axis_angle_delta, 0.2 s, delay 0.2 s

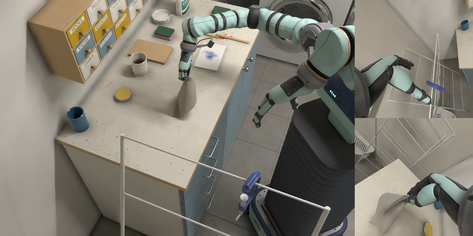R 470 -416 204, 2 1 -100, 74 67 2, 0, tips 12 31 105, 18 43 105, 4 43 105. L 450 127 616, 0 0 -100, -100 0 0, 81, tips 13 10 103, 18 -89 104, 3 -89 105. Camera 808 527 1290, -17 -57 -80, -93 36 -5

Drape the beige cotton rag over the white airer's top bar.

right position: 1.0 -0.1 4.5; rotation: 0.82 -0.56 -0.10 0.1; thumb: 0.0 0.2 -0.1; index: 0.0 -0.2 -0.1; middle: 0.0 0.0 0.0
left position: 0.0 0.0 0.0; rotation: -0.85 -0.52 -0.07 0.1
